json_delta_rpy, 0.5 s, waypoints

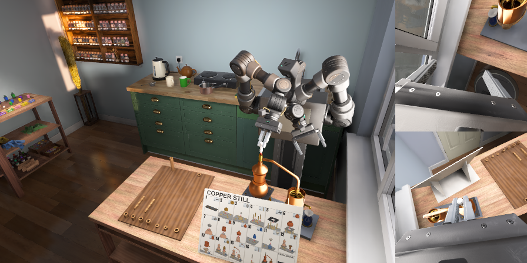R 519 -62 395, 63 -13 -77, -20 -98 0, 12. L 323 149 297, 22 55 -80, 9 -83 -55, 110. Base. Camera 1531 161 1079, -76 -42 -51, -44 89 -7

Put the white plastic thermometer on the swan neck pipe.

{"right": {"position": {"x": 0.0, "y": 0.0, "z": -16.0}, "rotation": {"roll": 0.0, "pitch": 0.1, "yaw": -0.6}, "grip": 0.08}, "left": {"position": {"x": 0.5, "y": -0.1, "z": 0.8}, "rotation": {"roll": 0.0, "pitch": 0.1, "yaw": 0.0}}}
